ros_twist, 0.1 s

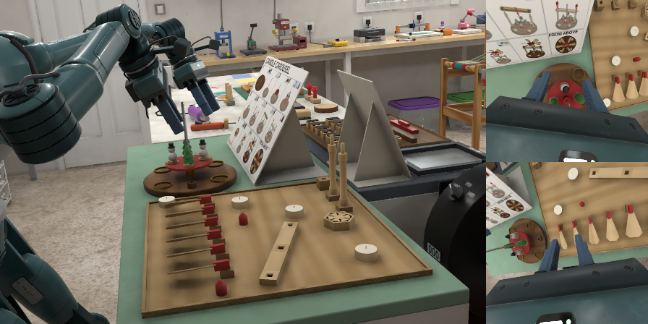R 432 -146 227, 38 23 -90, -1 -97 -25, 30. L 521 163 185, 39 -20 -90, -35 -93 5, 58. Base. Camera 429 -1167 450, 12 95 -29, 99 -14 -8

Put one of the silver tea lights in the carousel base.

right_twist: {linear: {x: 0.000, y: 0.000, z: 0.000}, angular: {x: 0.00, y: 0.00, z: 0.00}}
right_gripper: {position: 0.030}
left_twist: {linear: {x: 0.037, y: -0.232, z: -0.066}, angular: {x: 0.15, y: 0.10, z: -0.22}}
left_gripper: {position: 0.058}
cmd_vel: {linear: {x: 0.000, y: 0.000}, angular: {z: 0.00}}
